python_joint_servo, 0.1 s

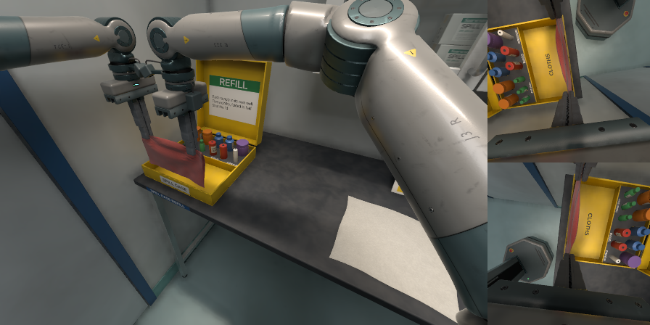R joints 118 -4 -103 69 -59 87 9, 605 123 187, 0 -1 -100, 86 -52 0, 2. L joints 121 33 -116 73 -64 90 93, 700 281 186, 0 -1 -100, -85 52 -1, 2. Torso joints 537. Base. Head -2 36. Camera 143 -1 478, 81 -3 -59, -4 -100 0
right.servo_j([2.063, -0.065, -1.805, 1.197, -1.023, 1.527, 0.164])
right.gripper.move(0.002)
left.servo_j([2.106, 0.575, -2.018, 1.279, -1.110, 1.569, 1.630])
left.gripper.move(0.002)
torso.move(0.537)
base.move(0.000, 0.000, 0.000)
head.move(-0.036, 0.629)

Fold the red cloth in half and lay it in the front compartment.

right.servo_j([2.065, -0.072, -1.800, 1.254, -1.021, 1.498, 0.221])
right.gripper.move(0.000)
left.servo_j([2.119, 0.630, -2.025, 1.371, -1.121, 1.553, 1.661])
left.gripper.move(0.000)
